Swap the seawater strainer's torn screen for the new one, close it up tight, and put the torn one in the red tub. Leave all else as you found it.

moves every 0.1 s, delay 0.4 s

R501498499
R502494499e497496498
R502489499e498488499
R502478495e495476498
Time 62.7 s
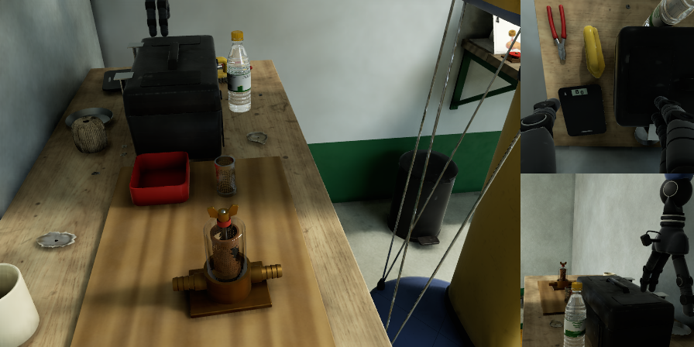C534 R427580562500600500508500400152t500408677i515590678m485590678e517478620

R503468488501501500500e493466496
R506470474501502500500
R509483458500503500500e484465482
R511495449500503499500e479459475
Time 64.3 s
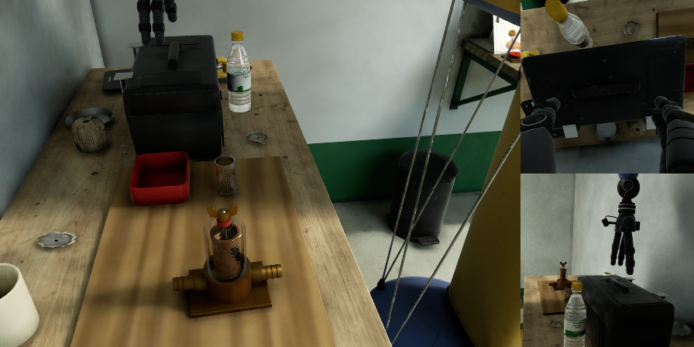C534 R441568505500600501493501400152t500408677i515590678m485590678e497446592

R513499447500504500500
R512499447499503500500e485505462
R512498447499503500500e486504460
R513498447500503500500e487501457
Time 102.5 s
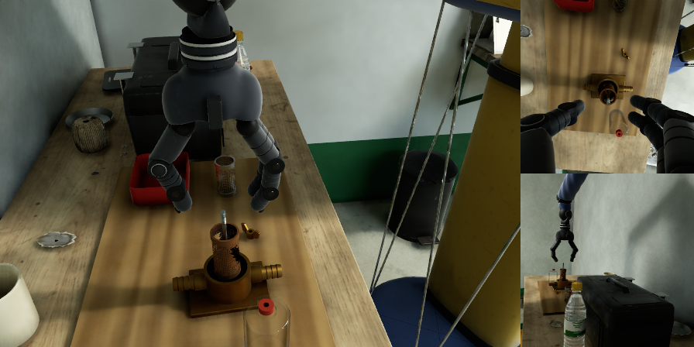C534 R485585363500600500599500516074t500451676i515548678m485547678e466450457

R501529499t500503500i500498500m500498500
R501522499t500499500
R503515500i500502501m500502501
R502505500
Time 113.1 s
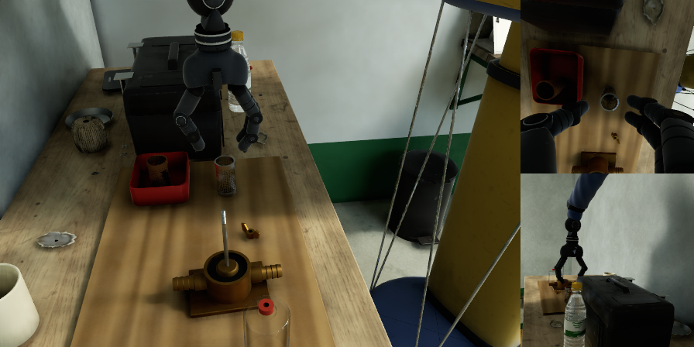C534 R479601428500600500599500516061t500458676i515541678m485541678e456460517

R502526499
R502517500e500512498
R501507500e500505500
R502501499e500502501
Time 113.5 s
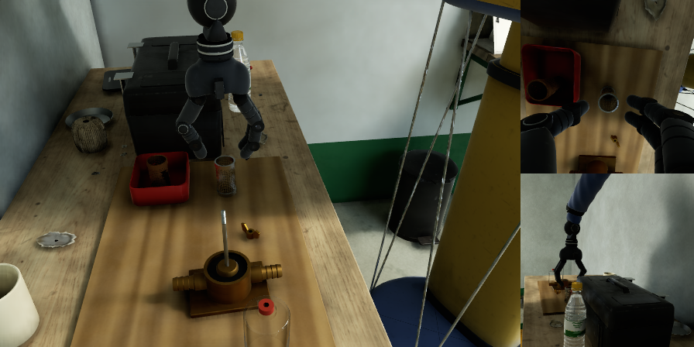C534 R480607427500600501599500516061t500458676i515541678m485541678e455464514

hold
hold
R501499500
hold
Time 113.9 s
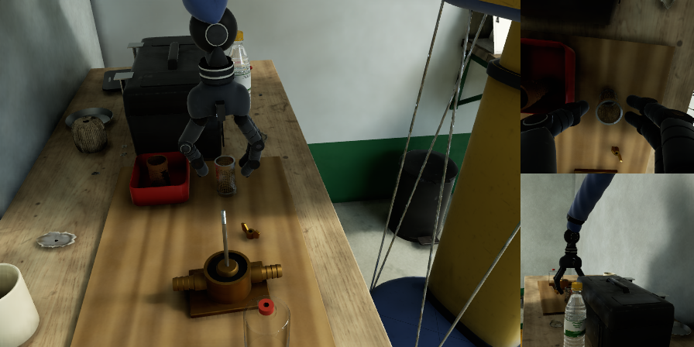C534 R480615426500600501599500516061t500458676i515541678m485541678e455470512

R501499500
R501499501
hold
hold
hold
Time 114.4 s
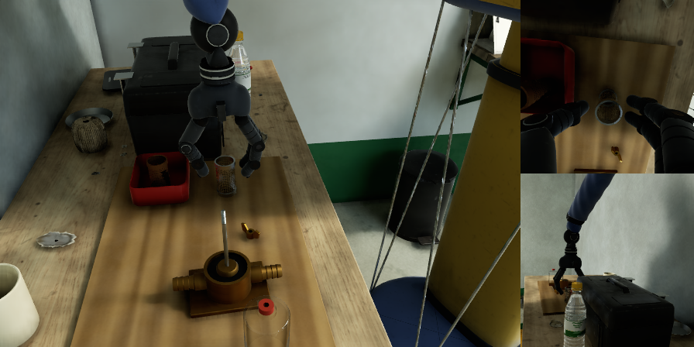C534 R480615426500600500599500516061t500458676i515541678m485541678e455470513

Rt500504500i500495500m500495500
hold
hold
Rt500504500i500495500m500495500
Rt500504500i500495500m500495500
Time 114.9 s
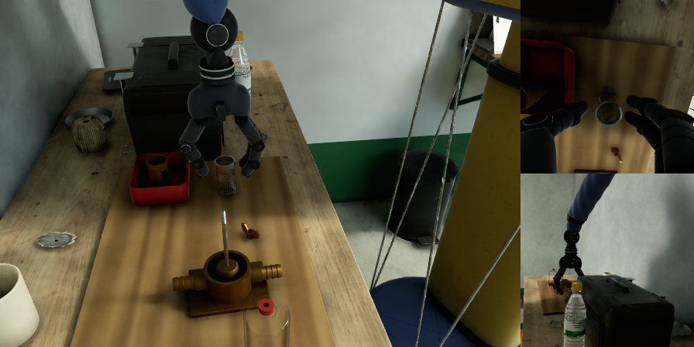C534 R480615427500600500599500516061t500458676i515541678m485541678e455470513

Ri500495500
Rt500504500i500495500m500495500
Rt500504500i500495500m500496500
Ri500495500m500496500
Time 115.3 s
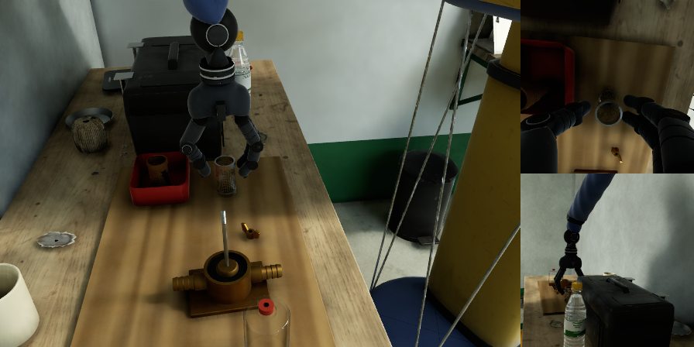C534 R480615427500600500599500516051t500462676i515536678m485536678e455470513

Rt500504500i500495500m500496500
Ri500496500m500496500
Rt500504500i500496500m500496500
Ri500495500m500496500
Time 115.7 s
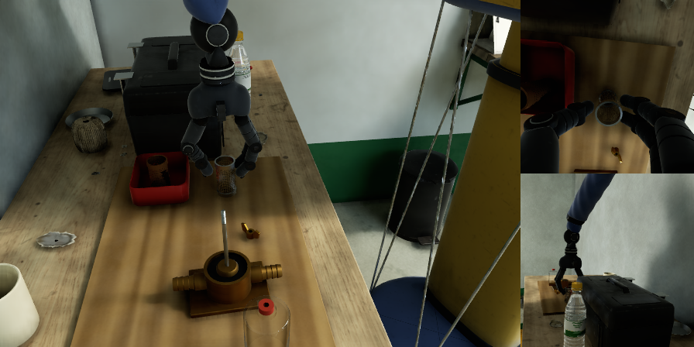C534 R480615427500600500599500516040t500467676i515530678m485530678e455470513

Rt500499500i500499500m500501500
Rt500502499i500498499m500498499
Rt500506498i500496498m500496498
Rt500509498i500495498m500494498
Rt500508498m500495499
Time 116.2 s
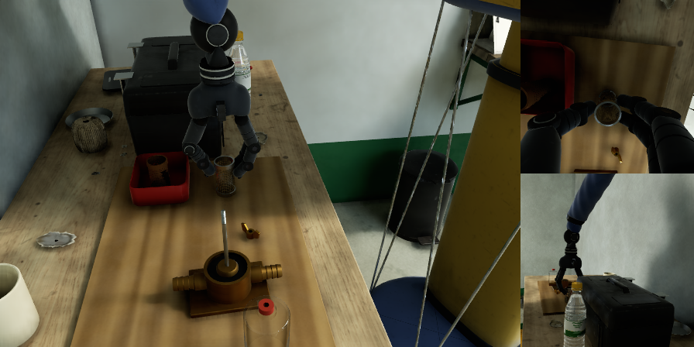C534 R480615427500600500599500516034t500470676i515525678m485527678e455470513

Ri500495499m500495499
R501495499i500494499m500494499
R501489499t500507498
R502479499t500508498i500493498
R502467497m500493498
R502458490500499500500e501474499
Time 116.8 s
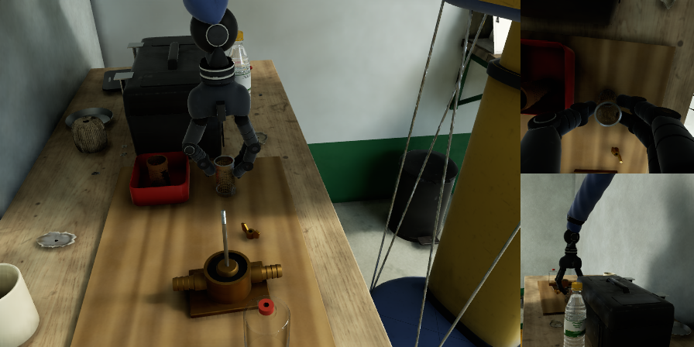C534 R480615427500600500599500516031t500472676i515525678m485526677e455470513

R502454481500498500500e501471490
R503455472500497500500e501472483
R503457466500496500500e502474475
R504461464501496500500
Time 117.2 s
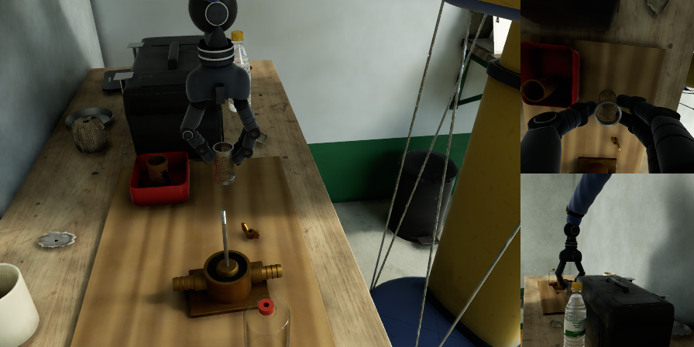C534 R480605426500600500599500516031t500472676i515524678m485525678e455465515

R504460462501496500500
R504463461500496500500
R504468458500496500500
R504476454e505488461
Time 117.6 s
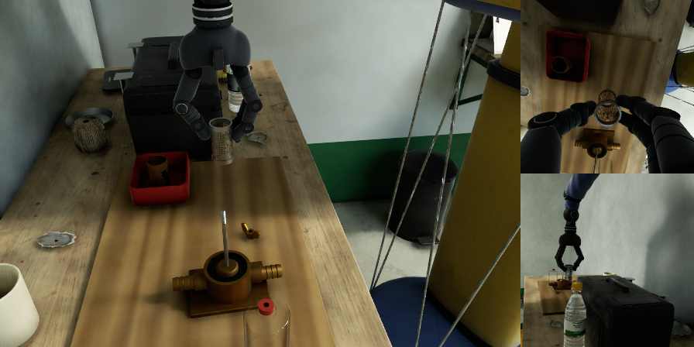C534 R481589416500600499598500520031t500471676i515524678m485525678e456452508

R505485449500499500500e506493455
R506493447500499500500e507499453
R505497447e509502452
R505498449
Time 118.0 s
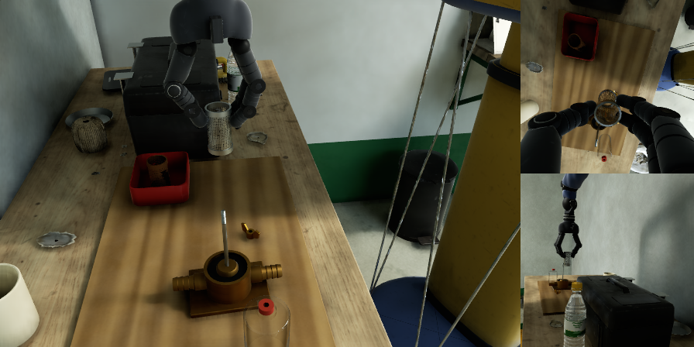C534 R482574400500600500597500526031t500471676i515524678m485525678e458444495

R505499454
R504502466
R503507482
R502508494
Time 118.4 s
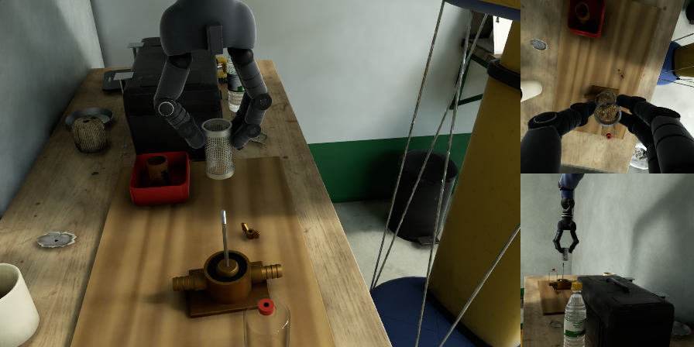C534 R484570378500600500596500528031t500471676i515524678m485525678e462441474

hold
hold
hold
hold
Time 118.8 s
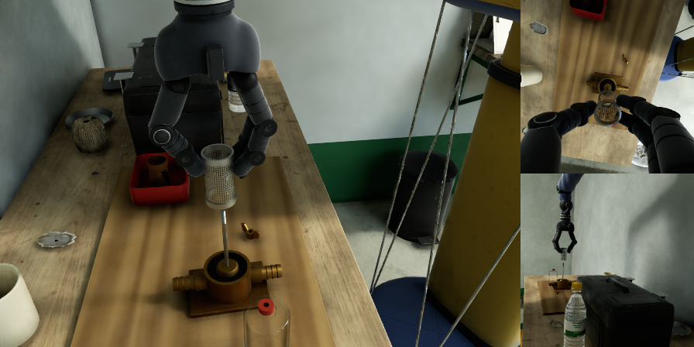C534 R485572363500600501596500527031t500471676i515524678m485525678e465444461

hold
R502499499
hold
hold
R502505500
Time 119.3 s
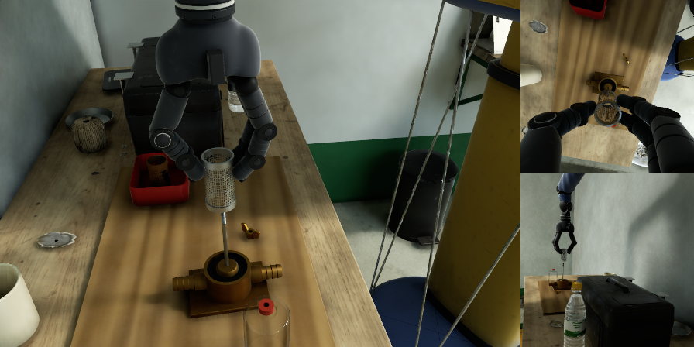C534 R485573363500600500596500528031t500471676i515524678m485525678e465445460

R502514500501500499500
R502525500
R501533499
R502538499e500525492
R502537499e501525491
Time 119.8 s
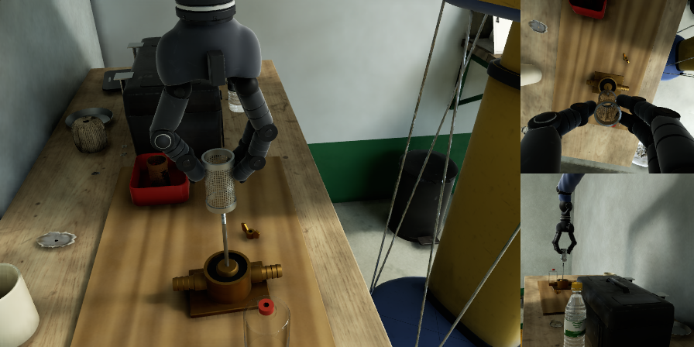C534 R485574363500600500596500528031t500471676i515524678m485525678e465446460

R502535500e500524494
R502531500
R502523500
R501514501
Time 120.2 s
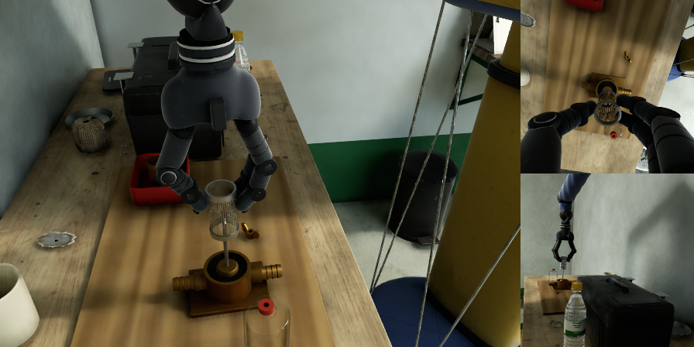C534 R485588363501600501596498528031t500471676i515524678m485525678e465455457

R502508500
R501506500
R501504499
hold
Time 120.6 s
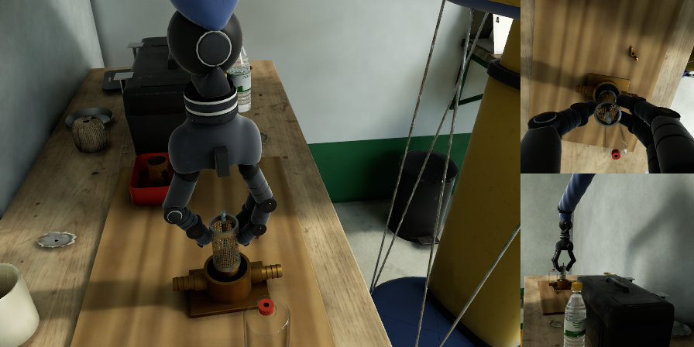C534 R485600362501600501596499528031t500471676i515524678m485525678e465463455

hold
hold
Rt500504499i500496499m500497499
Rt500499500i500499500m500499500
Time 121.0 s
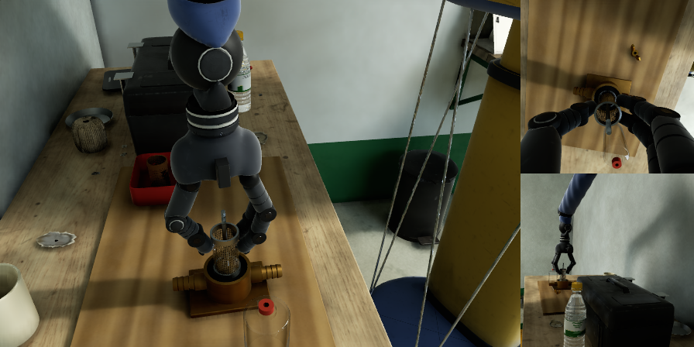C534 R485604363501600501596499528031t500472676i515524678m485525677e465466455

Rt500498500i500502500m500502500
Rt500497500i500503500m500503500
Rt500497500i500504500m500504500
Rt500492500i500510500m500509500
R502498500t500484500i500518500m500516500
Rt500485500i500518500m500517500
Ri500513500m500513500
hold
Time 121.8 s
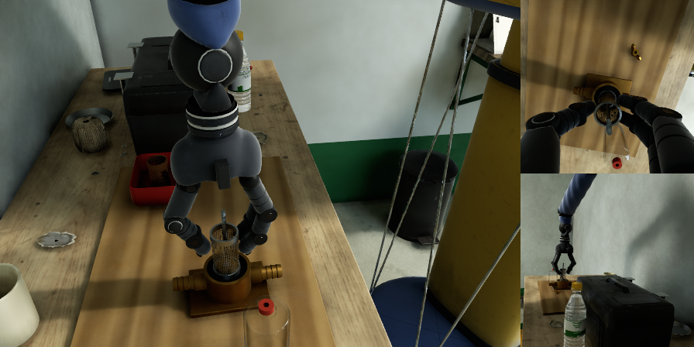C534 R485605363501600501596499528036t500469676i515526678m485527678e465466455

Ri500503500
hold
R502497500
R502493500
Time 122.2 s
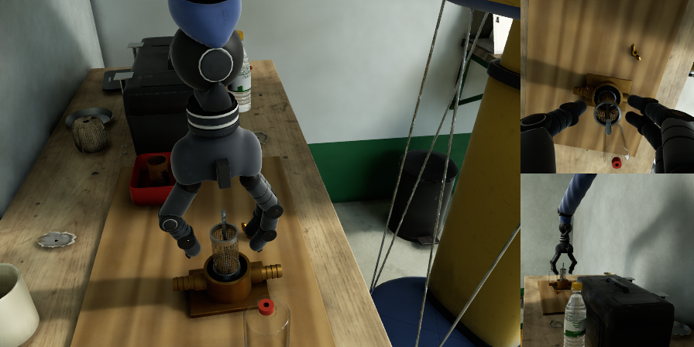C534 R485604363501600501596499528069t500453676i515545678m485545678e465466455

R501485499
R501475499
R502465498
R503456496e502471501
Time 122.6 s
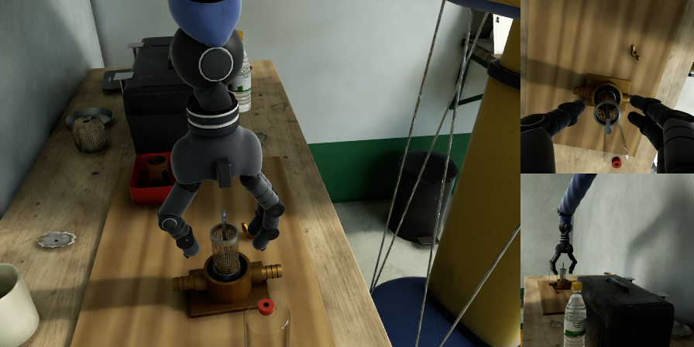C534 R486604363501600501596499528073t500452676i515547678m485547678e465466455

R508458486
R516471472
R522485460
R524495454500500501500
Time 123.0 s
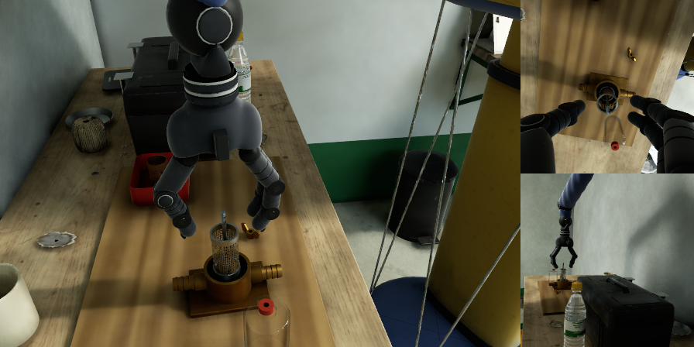C534 R485595363501600500596499528073t500452676i515547678m485547678e465460457

R523505456
R520517463e518515463
R516527473
R509534486
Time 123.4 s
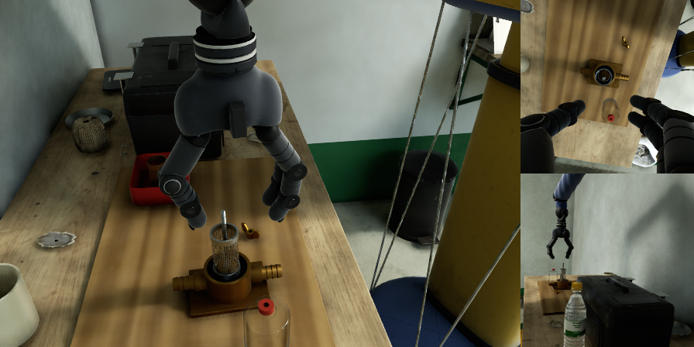C534 R492582350501600500596499528073t500452676i515547678m485547678e469452448

R504531496
R501522500
R501511501
R502504500
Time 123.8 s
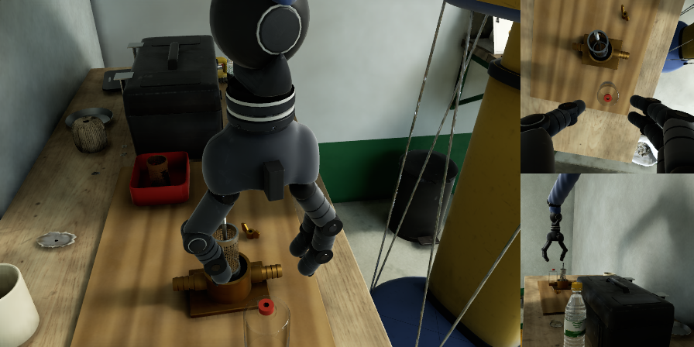C534 R500591336500600501596499527073t500452676i515547678m485547678e477458433

hold
hold
hold
R501506500
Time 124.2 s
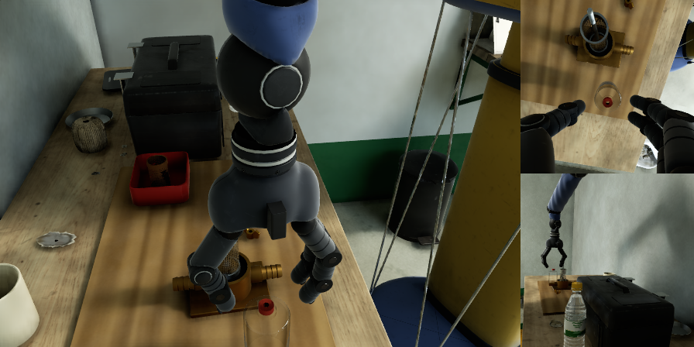C534 R500599336500600500596500527073t500452676i515547678m485547678e478465430

R501514500
R502524500
R502530499
R502527500
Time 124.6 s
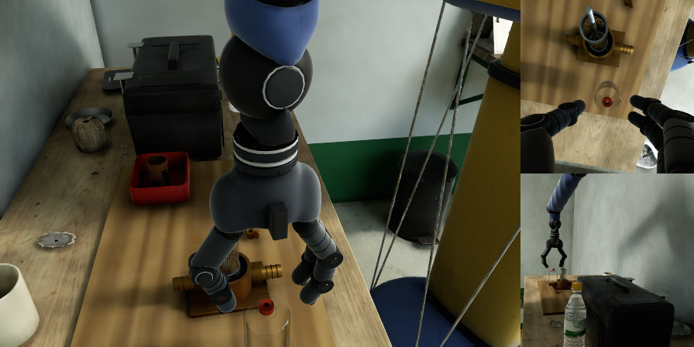C534 R500599335500600500596500527073t500452676i515547678m485547678e478465430

R501519500
R500508500e502506498
Re502500497
hold
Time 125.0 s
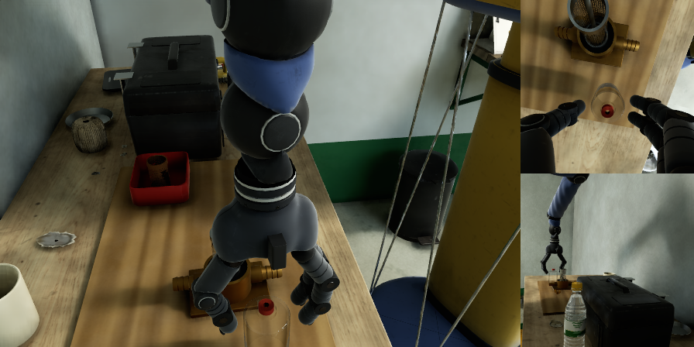C534 R500611335500600500596499528073t500452676i515547678m485547678e479472429

R502499500
Rt500504500i500496500m500496500
Rt500505500i500495500m500495500
hold
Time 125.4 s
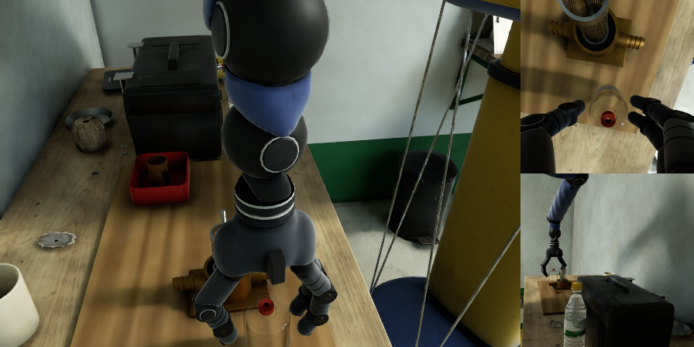C534 R500614335500600500596500527073t500452676i515547678m485547678e480475428

Rt500505500i500495500m500495500
Rt500504500i500495500m500495500
Rt500504500i500495500m500495500
Rt500504500i500495500m500495500
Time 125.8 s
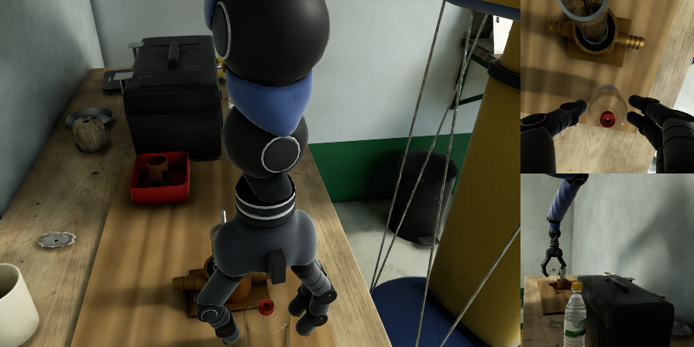C534 R500614335500600500596500527066t500455676i515544678m485544678e480475428

Rt500504500i500495500m500495500
Rt500504500i500495500m500495500
Rt500499500i500499500m500495500
Rt500503500i500498500m500498500
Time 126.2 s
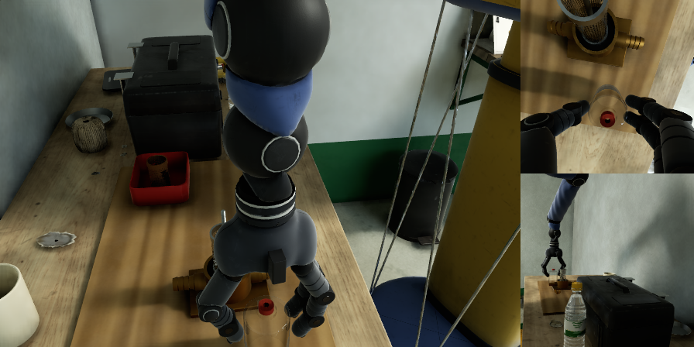C534 R500614335500600500596500527057t500460676i515539678m485539678e480475428

Rt500509499i500494499m500495499
Rt500515497i500489498m500491498
Rt500515496i500489497m500490497
Rt500516496i500487497m500488497
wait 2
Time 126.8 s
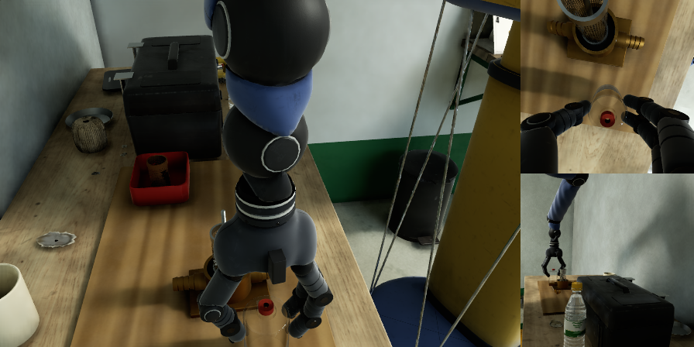C534 R500614335500600500596500527051t500462677i515536678m485535678e480475428

R501495500
R501490500
R501482500
R501475500
R501465499
R502458500
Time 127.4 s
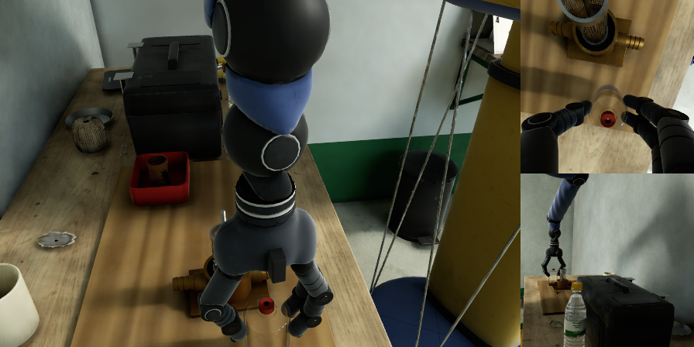C534 R500613335500600500596500527049t500463676i515535678m485535678e480475428

R500451502
R499451505e497468508
R495451511
R492454517
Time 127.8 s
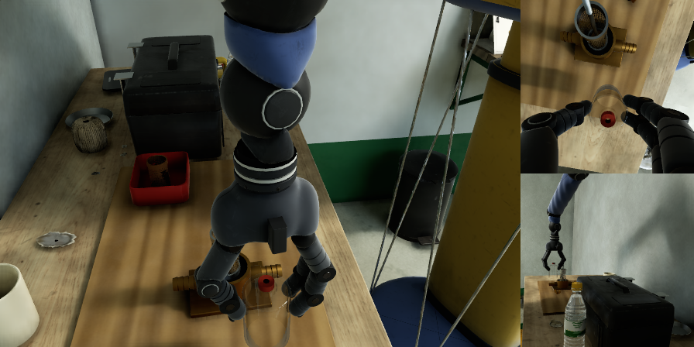C534 R500602335500600500596500527049t500463676i515535678m485535678e478468430

R488459525
R485466531
R482479537
R481490540e485491538
